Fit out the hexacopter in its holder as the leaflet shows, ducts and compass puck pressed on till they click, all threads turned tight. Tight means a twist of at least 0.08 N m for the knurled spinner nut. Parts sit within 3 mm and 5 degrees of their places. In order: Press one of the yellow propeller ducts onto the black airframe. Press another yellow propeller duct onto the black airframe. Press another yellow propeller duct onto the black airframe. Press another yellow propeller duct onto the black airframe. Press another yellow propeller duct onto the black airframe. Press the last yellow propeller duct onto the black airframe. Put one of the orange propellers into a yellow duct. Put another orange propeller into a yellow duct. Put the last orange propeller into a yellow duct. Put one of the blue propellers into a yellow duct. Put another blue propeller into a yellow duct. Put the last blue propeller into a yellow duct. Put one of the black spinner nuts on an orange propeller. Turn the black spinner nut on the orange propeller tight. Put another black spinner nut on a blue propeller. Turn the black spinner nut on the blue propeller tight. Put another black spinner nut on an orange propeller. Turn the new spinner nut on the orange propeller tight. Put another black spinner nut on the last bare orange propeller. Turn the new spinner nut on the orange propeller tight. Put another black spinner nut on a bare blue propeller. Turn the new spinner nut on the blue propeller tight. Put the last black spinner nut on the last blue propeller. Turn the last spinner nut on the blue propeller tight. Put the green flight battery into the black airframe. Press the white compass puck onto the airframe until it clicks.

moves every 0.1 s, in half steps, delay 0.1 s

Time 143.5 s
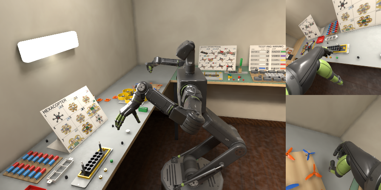C523 R505651765485593534463462585008t518531606i518563608m506543574r490540566l479539560e597626718 L470640496500600501596500527096t515512623i521394624m504394625r487393622l472396602e548621455

R500568500
R500582500
R498588500
R498584500
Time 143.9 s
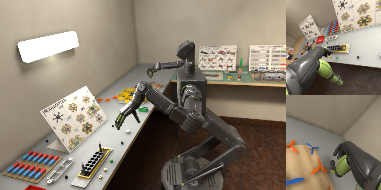C523 R506670766485593535463462585008t518531606i518563608m506543574r490540566l479539560e598626717 L470640496500600501596500527096t515512623i521394624m504394625r487393622l472396602e548621455

R498566498
R498546498
R500522498
R500504498498502500500
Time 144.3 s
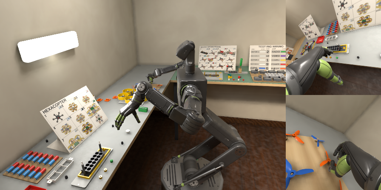C523 R506681766485593535463462585008t518531606i518563608m506543574r490540566l479539560e596625718 L470640496500600501596500527096t515512623i521394624m504394625r487393622l472396602e548621455

R500498500
R500498500500500500500
hold
hold
R498506500500504500500
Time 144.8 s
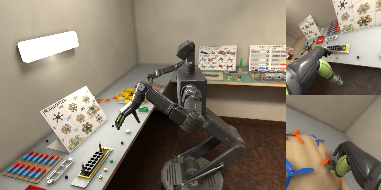C523 R506681766485593534463463585008t518531606i518563608m506543574r490540566l479539560e595625718 L470640496500600501596500527096t515512623i521394624m504394625r487393622l472396602e548621455

R498514500500506500500
R498516500502504500500
R500514500502504500500e494510499
R500508500e496508501
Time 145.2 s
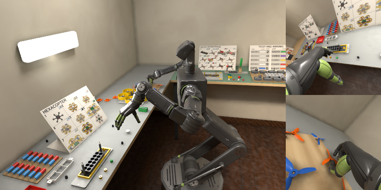C523 R506684766486592535466462586008t518531606i518563608m506543574r490540566l479539560e593626719 L470640496500600501596500527096t515512623i521394624m504394625r487393622l472396602e548621455

hold
hold
Rt500505500i500495500
hold
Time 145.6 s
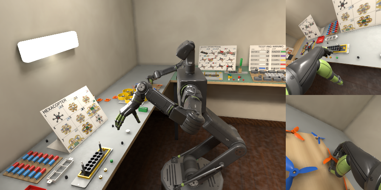C523 R506685766487593536467462586006t518532606i518562608m506543574r490540566l479539560e593626719 L470640496500600501596500527096t515512623i521394624m504394625r487393622l472396602e548621455

Ri501495500
Ri501495500
Rt500501500i501495500
Rt500501500i500495500
